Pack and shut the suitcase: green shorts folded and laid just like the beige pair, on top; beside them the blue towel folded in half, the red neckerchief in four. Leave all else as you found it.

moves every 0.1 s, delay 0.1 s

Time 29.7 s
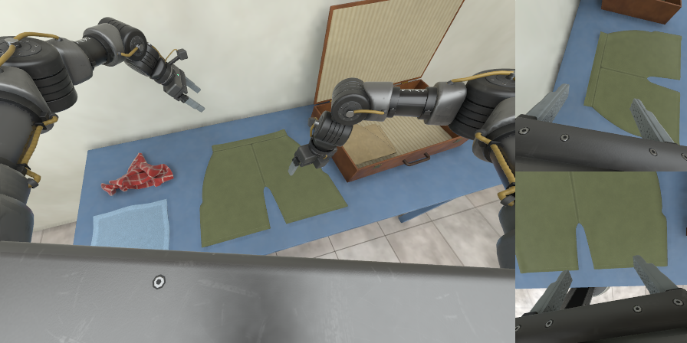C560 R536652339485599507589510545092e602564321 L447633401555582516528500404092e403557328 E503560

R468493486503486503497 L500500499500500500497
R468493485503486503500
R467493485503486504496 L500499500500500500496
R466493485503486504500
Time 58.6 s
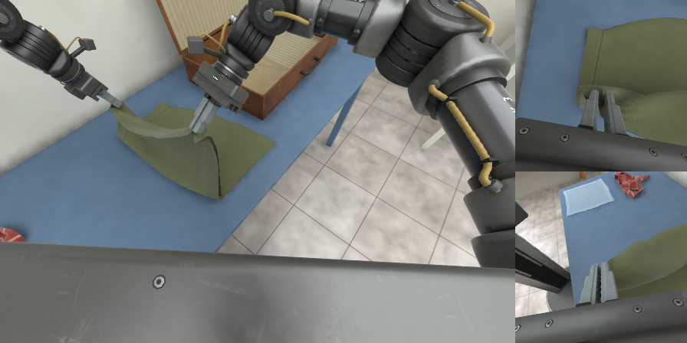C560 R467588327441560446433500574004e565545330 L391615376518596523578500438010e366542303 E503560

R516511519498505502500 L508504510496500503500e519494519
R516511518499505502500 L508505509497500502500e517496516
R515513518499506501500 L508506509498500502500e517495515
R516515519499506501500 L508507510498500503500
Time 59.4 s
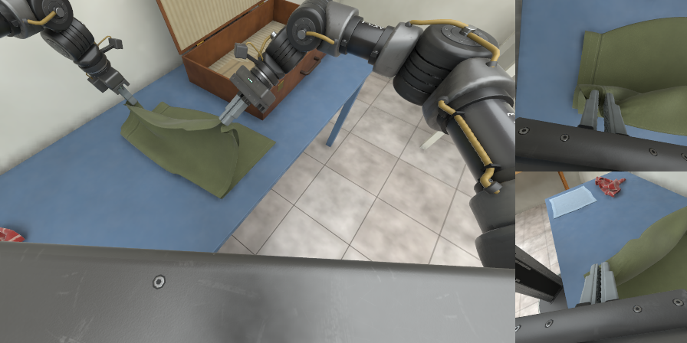C560 R479598342431555453444500583004e574552329 L397620384512598514578500438010e378540315 E503560

R513518516499506501500 L508509508498501502500
R513518516500505501500 L507509508498500502500
R513519515500505500500 L506509508
R512519514501505499500 L506510508
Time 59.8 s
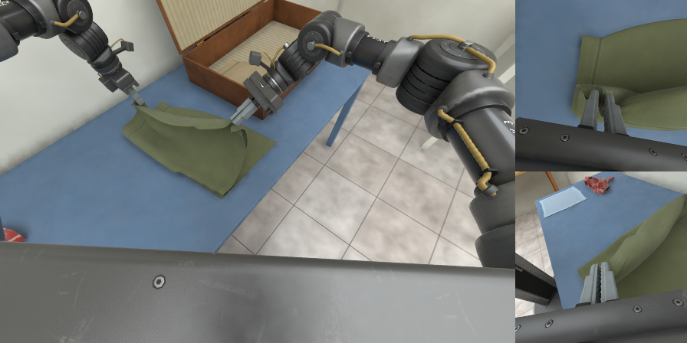C560 R484606349426553458450500587004e578557329 L400623387509599511578500438010e386542320 E503560

R512520513501505498500 L507510508
R512521514501505498500 L507511508
R511523513500505499500 L506511507
R511523513500505499500 L506512507
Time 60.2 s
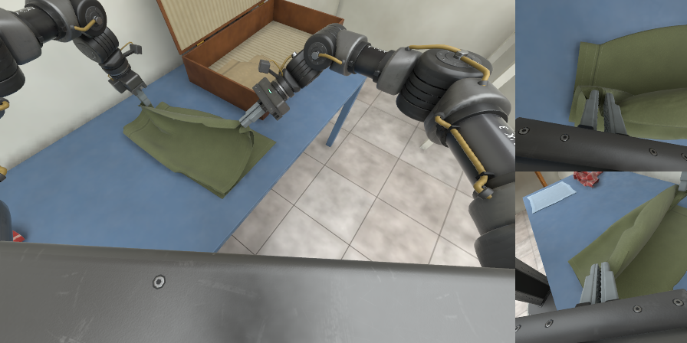C560 R489614355425555463456500590004e580560328 L403628391509599511578500438010e392545324 E503560

R510524512501505499500 L506512507
R509524512501505498500 L505513507
R509523510501504498500 L504512505
R507520509501504499500 L504510505
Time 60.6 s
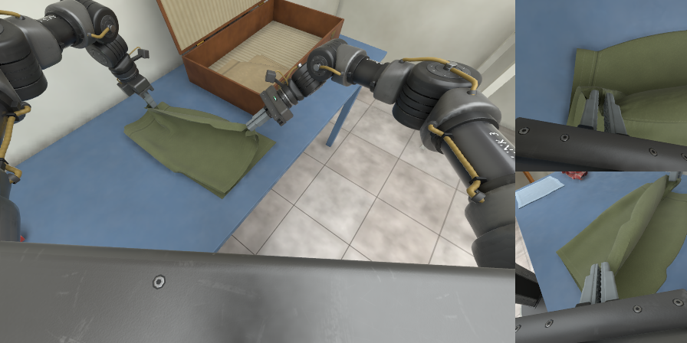C560 R493624360423556469463500593004e579565327 L405633394509599511578500438010e398549327 E503560

R505515506 L503508504
R504511504500502499500 L502506502
R502505502 L501503501
hold
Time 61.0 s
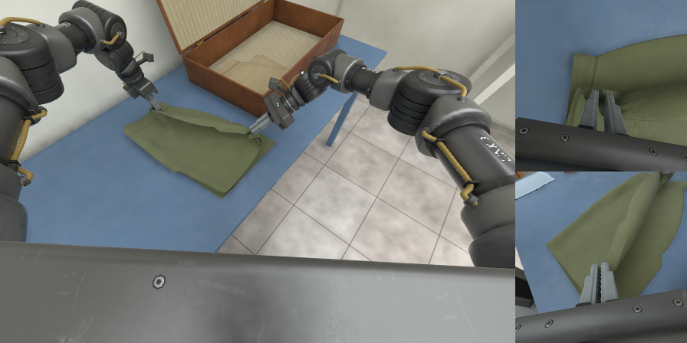C560 R495631363423557472466500594004e578568327 L407637395509599511578500438010e401552328 E503560

hold
L500499500
hold
hold
hold
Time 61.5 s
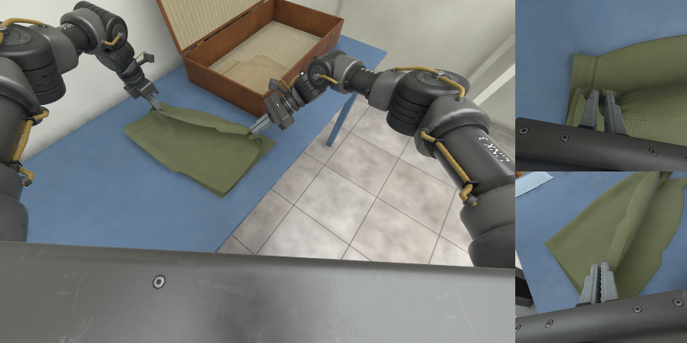C560 R495631363423557472466500594004e578568327 L407637396509599511578500438010e402552328 E503560

hold
R501502500500501500517 L500501500500501500510
R501505500500501500537 L500503500500501500530
R501506500 L500504499
R500506500500500500539 L500503500500500500522
L500502500
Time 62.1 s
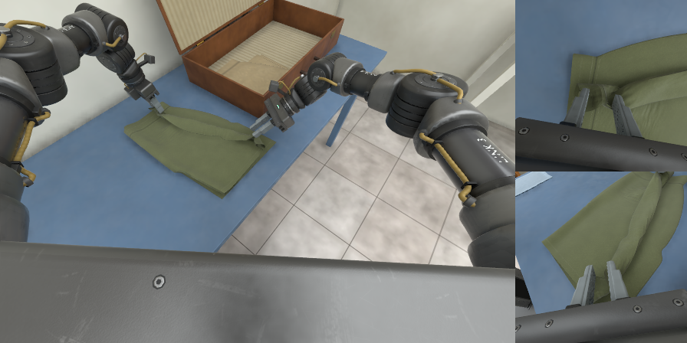C560 R495633363423557473467500594027e578569327 L406638395509599511578500437044e402552328 E503560

hold
hold
R501498500 L501498500
R504492501 L501492500
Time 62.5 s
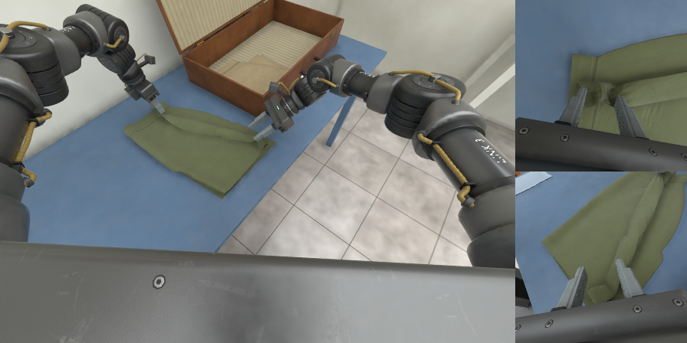C560 R495634363423557473467500594045e578570327 L407638396509599511578500437044e402553328 E503560

R507486502 L502486501
R512483504 L503480501
R516483505 L504477501
R517481506 L504475501
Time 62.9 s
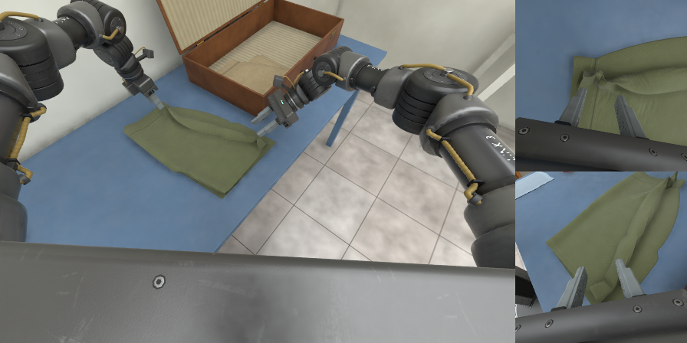C560 R500627365423557473467500594045e582566327 L408631396509599511578500437044e402548328 E503560

R517479505 L505473500
R514476504 L505472499
R512474504 L505470499
R510473503 L505472498e500478498
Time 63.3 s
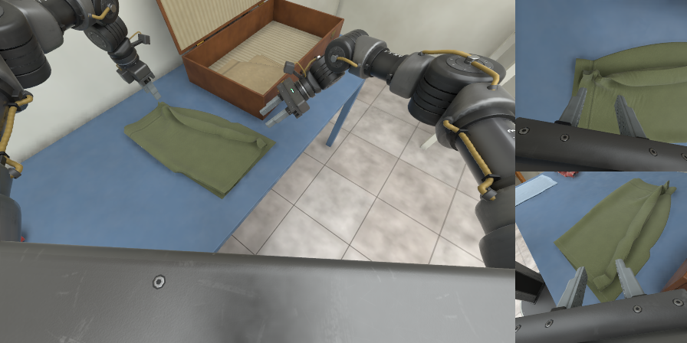C560 R506618367423557473467500594045e586560327 L410620396509599511578500437044e401541328 E503560

R509472503 L505473497e497474496
R507473502 L505476496e497477496
R505476501 L504478496e498480496
R502481500 L503484497
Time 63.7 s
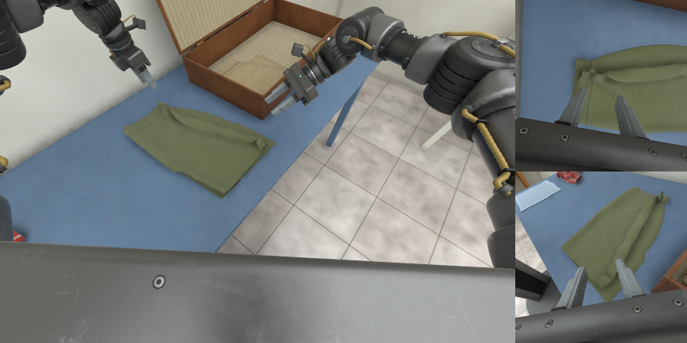C560 R509609368423557473467500594045e588555327 L411611395509599511578500437044e400534327 E503560

R501487500 L502489498
R500492501
hold
L500500499
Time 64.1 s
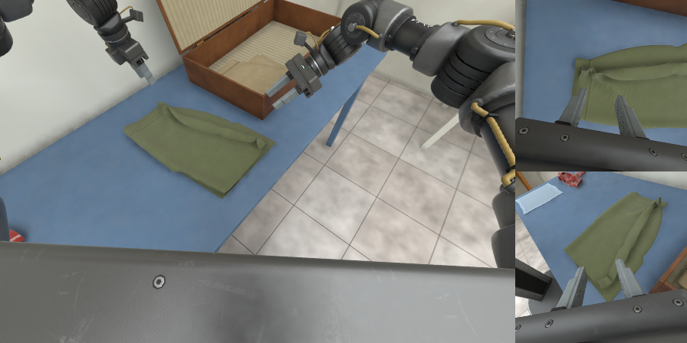C560 R509604368423557473467500594045e589551327 L412607395509599511578500437044e400530326 E503560

hold
R500500499
hold
L501500500500500500506
L503504497
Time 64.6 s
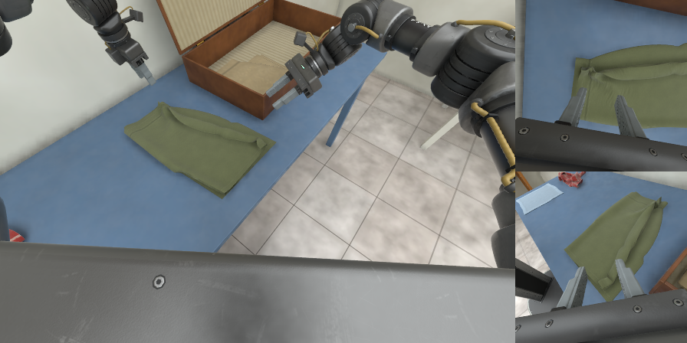C560 R509604368423557473467500594045e590551327 L412607394509599511578500437044e400530326 E503560

L505508492500500500517
L507513487
L509517483500499500515
L513523481
